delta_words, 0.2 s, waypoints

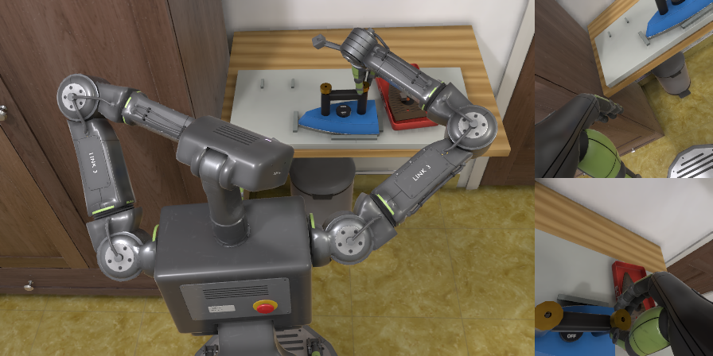R 178 920 1061, 0 100 0, 45 0 89, 20, tips 15 30 124, 24 64 125, 7 65 126, -10 43 56, -22 42 51. L -128 942 780, 0 99 -12, 4 -12 -99, 96, tips 15 12 123, 21 -106 124, 4 -106 125, -13 -107 122, -28 -104 102. Base. Camera 1074, -5 77 64, 100 7 0

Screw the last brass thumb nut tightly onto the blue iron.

R down 1 near 1 cw 26 close 15t502532486i497483494m498480491r500500500l501499500 L right 0 tipaway 0 B500500500
